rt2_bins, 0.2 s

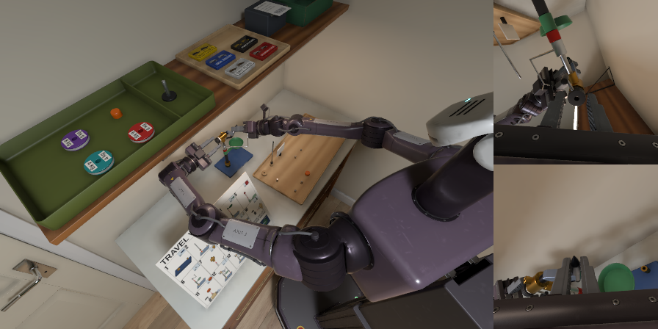R 735 163 217, 64 68 -35, 29 -64 -71, 12. L 683 276 234, 41 -91 0, 81 37 46, 31. Base. Camera 15 390 988, 55 -20 -81, -41 -91 -5

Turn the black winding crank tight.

0 128 128 128 128 128 128 254 131 124 127 128 128 128 182 128 128 128
